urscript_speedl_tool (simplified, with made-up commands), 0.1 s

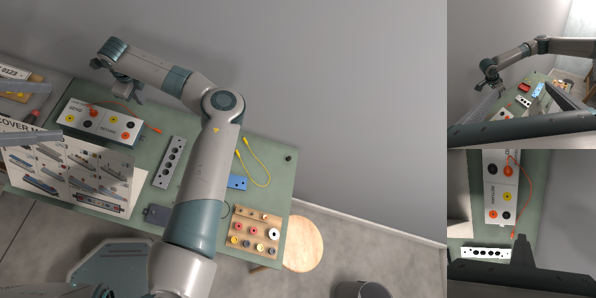R -160 816 515, 12 99 10, 30 -13 94, 0. L -290 531 290, 84 42 34, 43 -13 -89, 128. Base. Camera 983, 16 91 39, 98 -18 0

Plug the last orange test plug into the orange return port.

right: speedl(in_tool([-0.013, -0.021, 0.064, 0.00, -0.40, -0.14]), a=5)
right: rq_move(225)
left: speedl(in_tool([0.000, 0.000, 0.000, 0.00, 0.00, 0.00]), a=5)
left: rq_move(0)
set_base([0.000, 0.000, 0.00])
